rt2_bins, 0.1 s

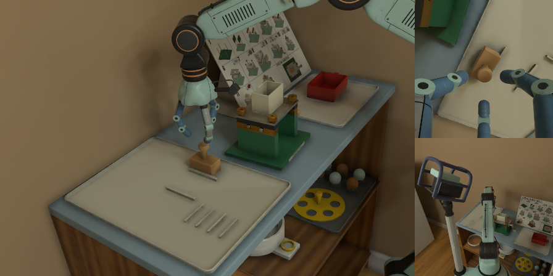R 616 68 119, -1 -1 -100, 41 91 -1, 51, tips 0 -33 147, 29 17 147, -29 17 147. Base. Camera 301 1037 713, 26 -82 -52, -97 -25 -9

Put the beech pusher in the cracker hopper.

0 128 128 126 128 128 128 182 128 130 128 127 127 128 130 127 128 128 128 128
